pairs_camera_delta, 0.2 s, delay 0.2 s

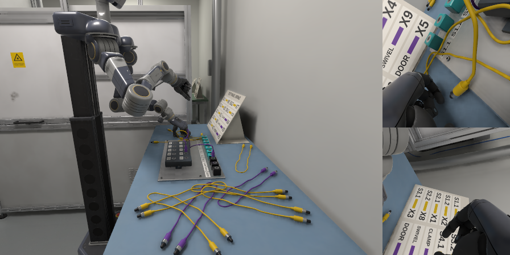R -16 -166 1162, 65 71 26, 8 -41 91, 12, tips 15 28 125, 15 66 125, 6 44 74, -10 40 66, -21 39 59. L -59 65 1306, 7 86 50, -98 -4 20, 18, tips 17 -25 107, 17 -72 107, 6 -44 74, -10 -40 65, -21 -39 57. Base. Camera 405, -1 -96 -26

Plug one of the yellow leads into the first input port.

R: thumb thumb_x=+0 thumb_y=+0 thumb_z=+0 index index_x=-1 index_y=-1 index_z=+0 middle middle_x=+0 middle_y=-1 middle_z=+0 ring ring_x=+0 ring_y=+0 ring_z=-1 little little_x=+1 little_y=+0 little_z=+0 | L: position x=+0 y=-8 z=-2 grip=-1 thumb thumb_x=+0 thumb_y=+0 thumb_z=-1 index index_x=-1 index_y=+2 index_z=+0 middle middle_x=+0 middle_y=+0 middle_z=+0 ring ring_x=+0 ring_y=+0 ring_z=+2 little little_x=+0 little_y=+0 little_z=+1 | base forward=+0 left=+0 turn_left=+0.0
